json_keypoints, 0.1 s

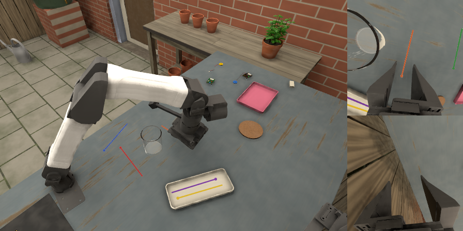R 398 -296 940, -1 1 -100, 1 100 1, 75. L 451 199 874, 11 25 -96, 96 21 16, 40. Camera 155 -178 1452, 42 55 -72, 78 -63 -3
{"right": {"points": [399.8, -296.5, 1060.1, 397.4, -343.2, 939.8, 398.7, -248.2, 940.4]}, "left": {"points": [437.5, 169.5, 989.1, 480.1, 205.2, 878.5, 421.7, 192.7, 868.6]}}

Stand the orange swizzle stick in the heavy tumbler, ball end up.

{"right": {"points": [399.8, -296.4, 1060.1, 397.4, -343.2, 939.8, 398.7, -248.2, 940.4]}, "left": {"points": [440.1, 173.0, 988.6, 482.7, 210.0, 878.5, 424.5, 199.1, 868.7]}}
